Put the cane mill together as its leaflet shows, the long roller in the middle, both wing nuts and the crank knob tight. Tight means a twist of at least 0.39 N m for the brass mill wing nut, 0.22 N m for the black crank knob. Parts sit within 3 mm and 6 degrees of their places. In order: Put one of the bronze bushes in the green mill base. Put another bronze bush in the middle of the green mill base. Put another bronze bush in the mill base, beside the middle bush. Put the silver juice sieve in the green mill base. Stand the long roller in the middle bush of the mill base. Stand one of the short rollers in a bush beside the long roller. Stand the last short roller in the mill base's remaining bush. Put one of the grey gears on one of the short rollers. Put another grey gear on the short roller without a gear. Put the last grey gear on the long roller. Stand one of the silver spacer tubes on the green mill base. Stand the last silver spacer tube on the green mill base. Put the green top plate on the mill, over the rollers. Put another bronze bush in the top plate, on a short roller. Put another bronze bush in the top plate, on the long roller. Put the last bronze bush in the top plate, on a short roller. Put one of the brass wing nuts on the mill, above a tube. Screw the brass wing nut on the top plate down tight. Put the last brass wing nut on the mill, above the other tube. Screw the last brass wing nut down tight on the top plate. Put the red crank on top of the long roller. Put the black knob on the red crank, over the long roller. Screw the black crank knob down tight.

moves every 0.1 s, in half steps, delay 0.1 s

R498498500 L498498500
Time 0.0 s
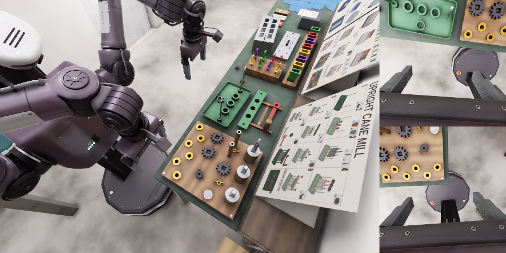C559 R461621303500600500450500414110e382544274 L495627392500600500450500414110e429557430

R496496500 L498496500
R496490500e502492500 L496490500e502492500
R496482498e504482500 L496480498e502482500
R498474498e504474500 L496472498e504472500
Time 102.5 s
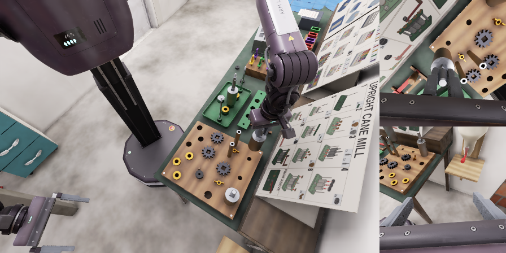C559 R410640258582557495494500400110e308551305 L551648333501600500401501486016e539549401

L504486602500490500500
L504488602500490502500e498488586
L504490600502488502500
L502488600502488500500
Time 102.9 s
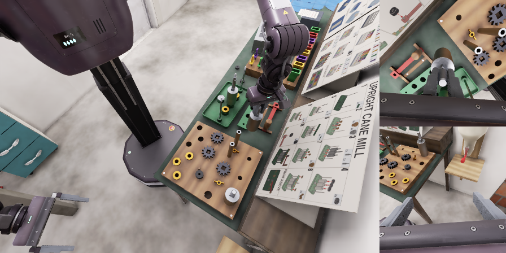C559 R409640258582557495494500400110e308551305 L552647355500600500403500478016e538548422

L502488600500490500500
L504488602500490500500
L502488602500488500500
L502486602502488500500
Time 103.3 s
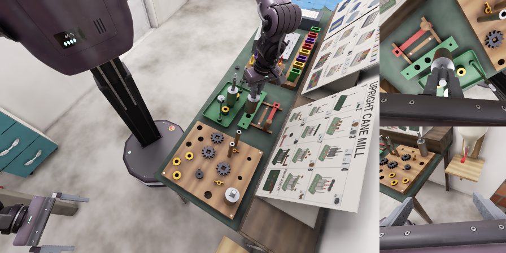C559 R410639258582557495494500400110e308551305 L554647378500600500405500469016e531548442

L500488600502490500500
L496488598500490500500
L480488588500492500500
L460488572
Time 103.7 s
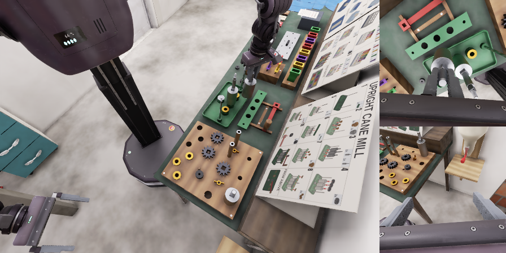C559 R410639258582557495494500400110e308552304 L553647399500600500407500463016e520547458

L452498550500498500500
Re504502498 L460514530e478502522
L476522514e492506506
L490522506
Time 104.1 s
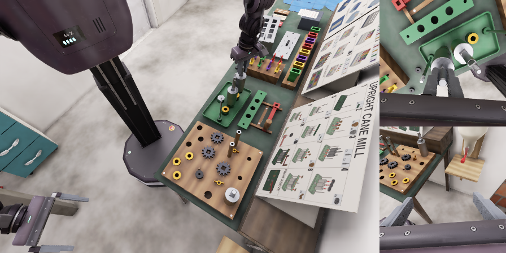C559 R409640258582557495494500400110e308552304 L545651407500600500408500462016e514547464

L496514502
hold
hold
hold
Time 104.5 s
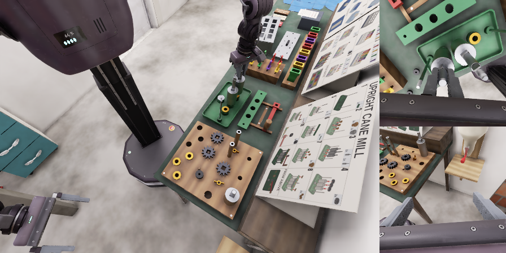C559 R410640258582557495494500400110e308552304 L545654407500600500408500462016e515546463

hold
hold
L494490498
hold
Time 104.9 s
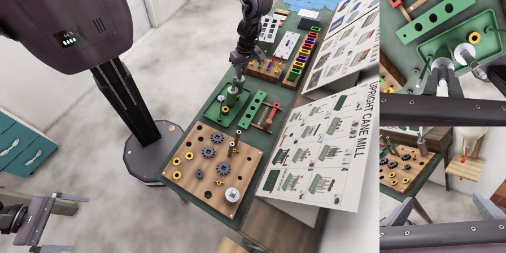C559 R410640258582557495494500400110e308552304 L545654407500600500408500462016e515546463

hold
hold
hold
L496492500
L496494500502502498500
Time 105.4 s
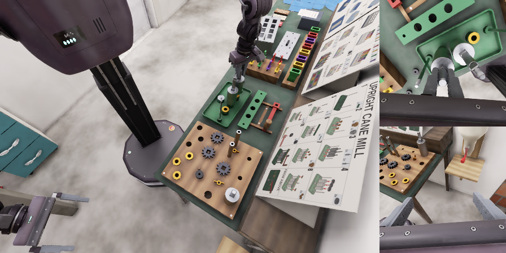C559 R410640258582557495494500400110e308552304 L544654407500600500408500462016e515546463

L496494500502510498500
L496492500500518500500
L496492500498526500500
L498494500500528500500
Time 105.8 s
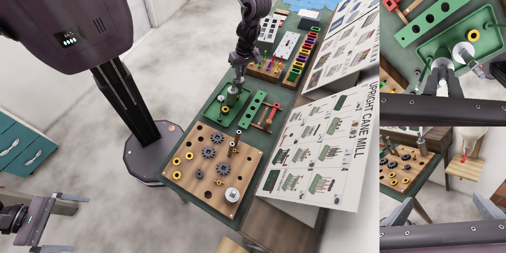C559 R410640258582557495494500400110e308552304 L544655407500600500403500474016e516546463

L496494500502530500500
L496494500500528500500
L496496502500524500500
L496498502500518498500
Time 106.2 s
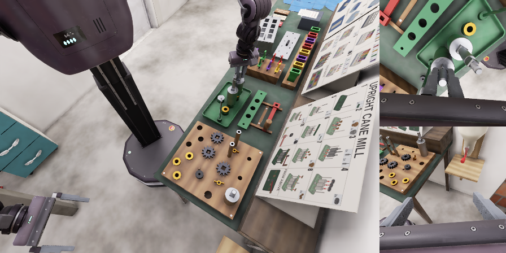C559 R410640258582557495494500400110e308552304 L544657407500600500400500495016e517545462

L496498500500510498500
L496500500
L498500500
L498500500
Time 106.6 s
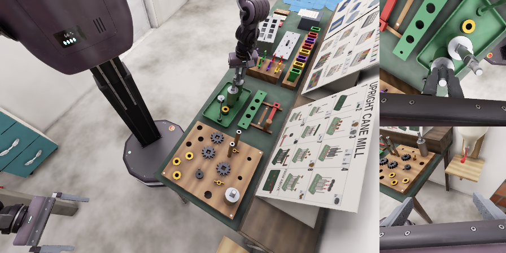C559 R410640258582557495494500400110e308552304 L544659407501600500400501499016e518545461

L498498500
L496498502
hold
hold
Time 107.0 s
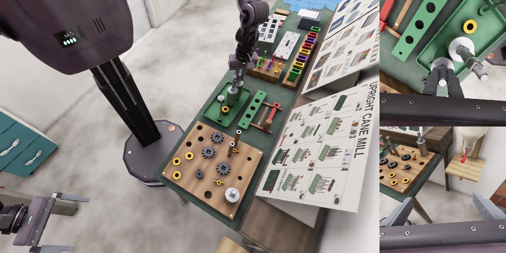C559 R410640258582557495494500400110e308552304 L544661407501600500400501499016e519545460

hold
L496500500500500500513
hold
hold
hold
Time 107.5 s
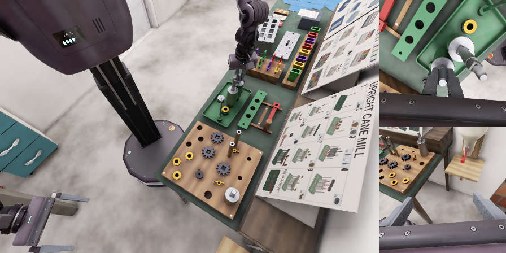C559 R409640258582557495494500400110e308552304 L544661406501600500400501499016e519545460

hold
hold
L498494502
L500482502
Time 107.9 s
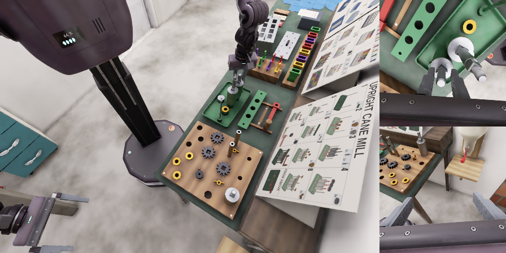C559 R409640258582557495494500400110e308552304 L544661406501600500400501499029e519545460

L500468502e486502516
L498456502e482502518
L500446498e484500514
L508440484e496504502
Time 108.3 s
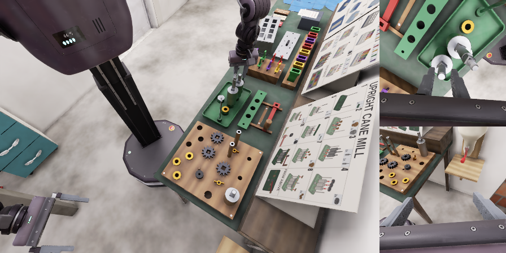C559 R409640258582557495494500400110e308552304 L544653406501600500400501499029e515545464

L518444462
L520468432
L516490408
L500498398
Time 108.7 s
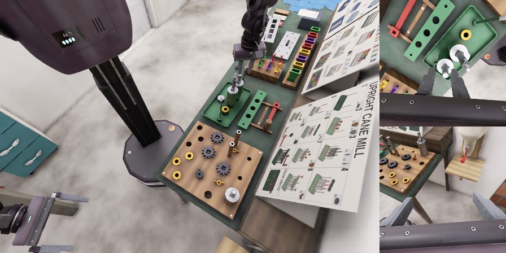C559 R409640258582557495494500400110e308552304 L548644395501600500400501499029e523547455

L484500398
L474498400500500500500
L470498400
L470498400
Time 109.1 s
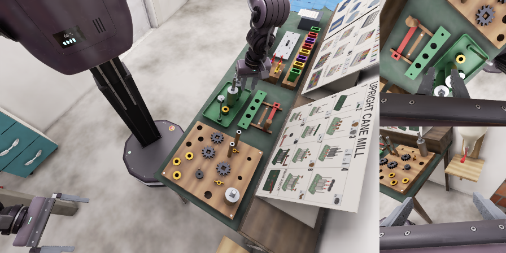C559 R409640258582557495494500400110e308551304 L545644372501600501400501499029e534548437

L472500400
L474500400e524498398
L474498400
L474496398
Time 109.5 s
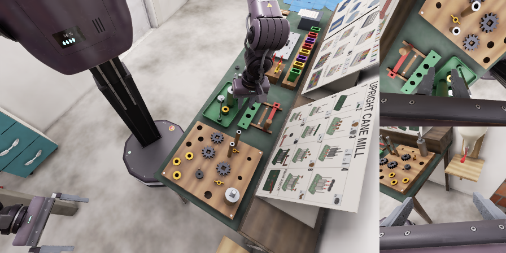C559 R409640258582557495494500400110e308552304 L539644350501600501400501499029e539548415

L470500400
L472500400
L472498400
L472498400
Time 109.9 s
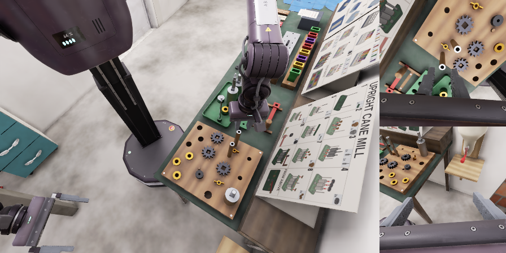C559 R409640258582557495494500400110e308551304 L533644327501600501400501499029e537550392

L472500402498500502500e468496398
L474498402e460486392
L476496400e448492396
L474498400
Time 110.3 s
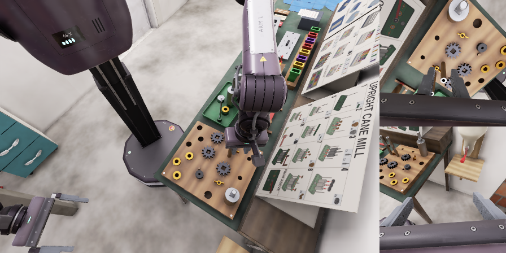C559 R409640258582557495494500400110e308551305 L527645304500600501400500499029e529548370

L474504404
L476518412
L482528430
L490532464
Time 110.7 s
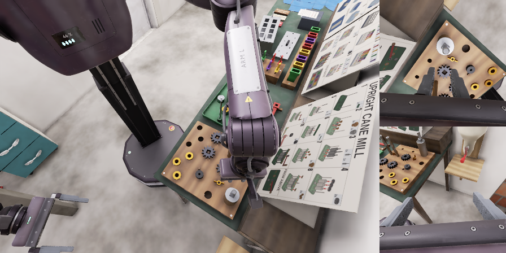C559 R409640258582557495494500400110e308551305 L522647283499600501400499499029e511553350

L498526492
L502514506
hold
hold
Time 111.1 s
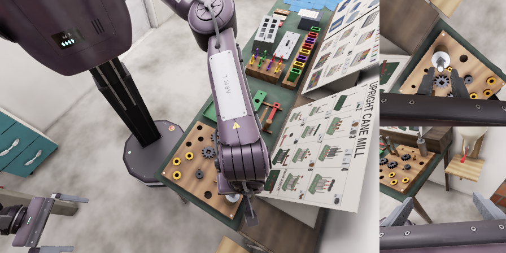C559 R409640258582557495494500400110e308551305 L521652280500600500400500499029e508556348

L500500504
hold
hold
hold
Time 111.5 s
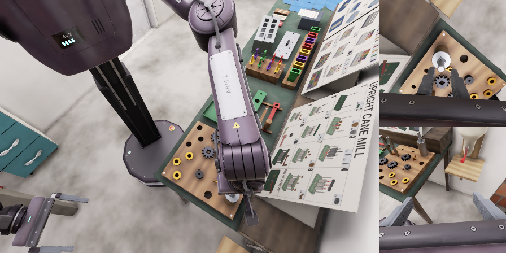C559 R409640258582557495494500400110e308551305 L521652280500600500400500499029e508556348

hold
L502498508
L504498510
hold
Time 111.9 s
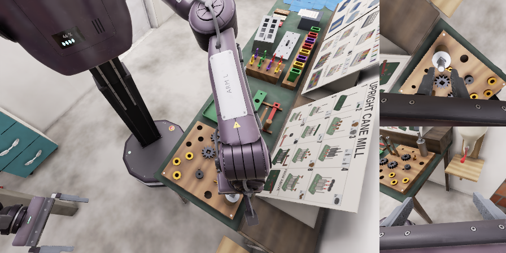C559 R409640258582557495494500400110e308551305 L521652280500600500400500499029e509556349

hold
hold
L500510504
L500526502
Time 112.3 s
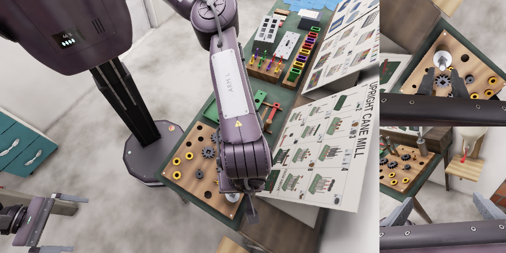C559 R409640258582557495494500400110e308551305 L522652280500600500400500499029e508557349

L500540504
L500546504
L500542506
L498526506
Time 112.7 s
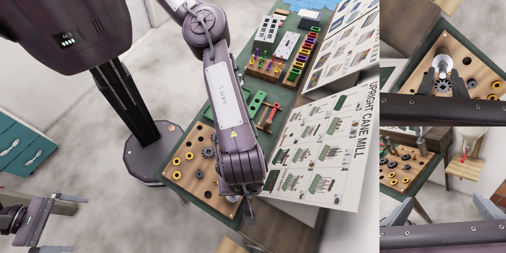C559 R409640258582557495494500400110e308551305 L522662280500600500400500499029e501564346

L500510506
hold
hold
L498498508
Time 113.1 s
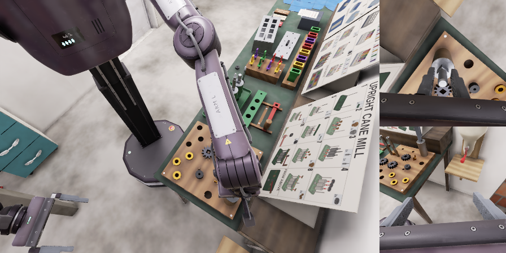C559 R409640258582557495494500400110e308551305 L522664280500600500400500499029e499565345

L498498508500500500478
hold
hold
hold
hold
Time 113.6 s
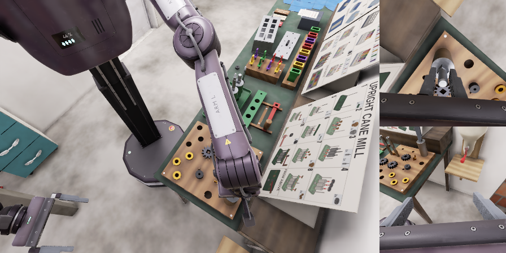C559 R409640258582557495494500400110e308551305 L522665280500600500400500499016e499565345

hold
L498494508
L498484508
L498470508
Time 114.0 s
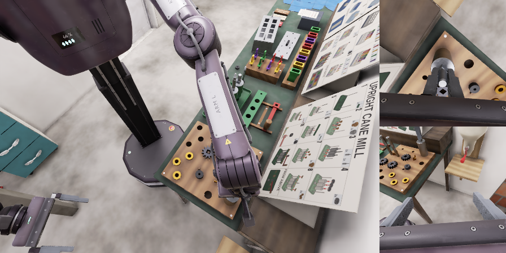C559 R409640258582557495494500400110e308551305 L522665280500600500400500499016e500565345

L500450506
L502434508
L510424526
L524428544e566450542
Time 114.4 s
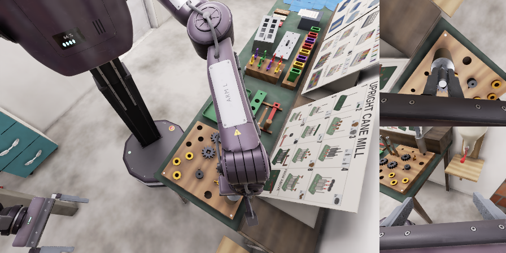C559 R409640258582557495494500400110e308551305 L522654281500600500400500499016e510557350

L544448566e568460556
L556470582500500500500e566476566
L562482588e558484570
L558486588500498500500e550488570
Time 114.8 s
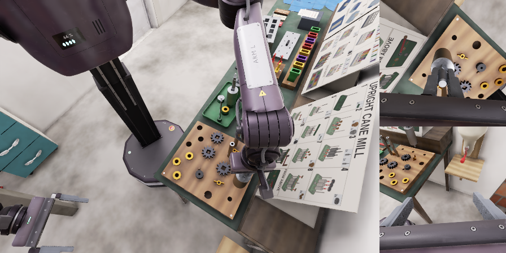C559 R409640258582557495494500400110e308551305 L534648297500600500400500499016e526551366

L552488590500496500500e544490572
L546488594500494500500e540492576
L540486598500488500500e534492582
L532486600500484500500e528492584
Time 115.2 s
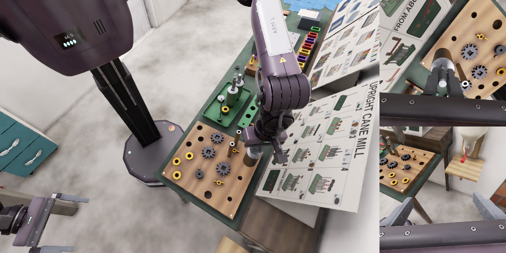C559 R409640258582557495494500400110e308551305 L545648317500600500400500493016e535549386

L524486602500480500500e522492586
L514486604500478502500e516496590
L502486604500478502500e508494594
L490488604502480500500
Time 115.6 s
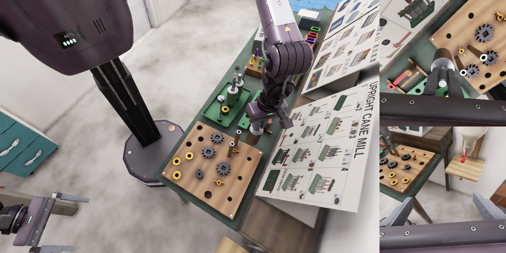C559 R410639258582557495494500400110e308551305 L549647340500600499403500478016e539548408

L476488602502486500500
L466488600500490500500
L458488596500492500500
L452490594
